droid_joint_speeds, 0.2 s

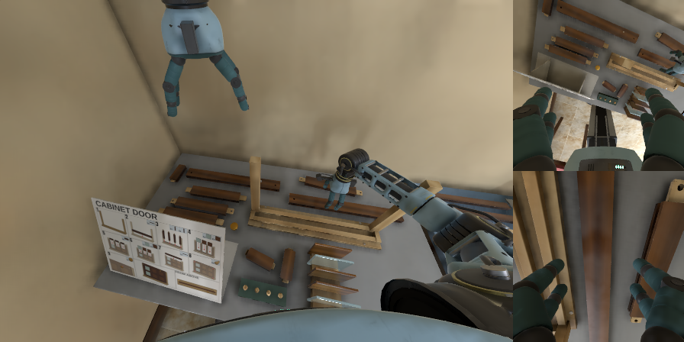R joints 26 56 -38 88 -120 82 -142, 457 -384 839, 0 0 -100, 94 -34 0, 85, tips 19 -50 131, 19 51 131, -19 51 131, -19 -51 131. L joints 139 10 -112 71 -41 98 -36, 452 28 1299, 0 0 -100, 0 -100 0, 112, tips 19 66 131, 19 -66 131, -19 -66 131, -19 66 131. Torso joints 770. Base. Camera 130 -14 1466, 63 -10 -77, -16 -99 0

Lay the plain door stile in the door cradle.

[0.02, -0.02, -0.01, -0.03, 0.00, 0.01, -0.02, 0.24, 0.000, 0.000, 0.000, 0.000, 0.000, 0.000, 0.000, 0.000, 0.000, 0.000, 0.000, 0.000, 0.00, 0.00, 0.00, -0.01, 0.00, 0.00, 0.00, 0.00, 0.000, 0.000, 0.000, 0.000, 0.000, 0.000, 0.000, 0.000, 0.000, 0.000, 0.000, 0.000, 0.000, 0.000, 0.000, 0.00]
